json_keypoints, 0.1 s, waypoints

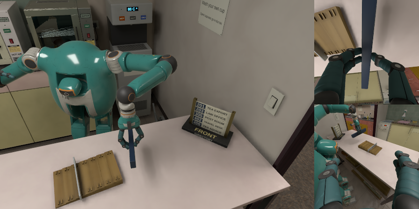R 276 -283 323, 41 86 -31, 91 -42 3, 126, tips 0 -75 146, 12 74 147, -12 74 147. L 470 370 165, 19 8 -98, -19 98 4, 15, tips 0 16 144, 12 -16 146, -12 -16 146. Base. Camera 1062 475 842, -80 0 -61, -3 100 4
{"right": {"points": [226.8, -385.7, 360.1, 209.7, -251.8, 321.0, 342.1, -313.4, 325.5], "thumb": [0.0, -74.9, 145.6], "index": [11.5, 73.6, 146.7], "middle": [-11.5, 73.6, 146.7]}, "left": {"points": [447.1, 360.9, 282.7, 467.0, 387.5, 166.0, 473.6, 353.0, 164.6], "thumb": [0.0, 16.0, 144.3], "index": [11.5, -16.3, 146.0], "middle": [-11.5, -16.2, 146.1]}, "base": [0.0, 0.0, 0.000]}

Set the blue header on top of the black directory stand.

{"right": {"points": [226.8, -385.9, 359.9, 209.2, -252.5, 319.7, 341.9, -313.3, 325.1]}, "left": {"points": [408.5, 415.6, 308.5, 450.6, 447.9, 200.3, 448.8, 427.7, 195.6], "thumb": [0.0, -4.6, 134.2], "index": [11.5, 0.3, 139.4], "middle": [-11.5, 0.5, 139.8]}, "base": [-0.4, 0.2, 0.000]}
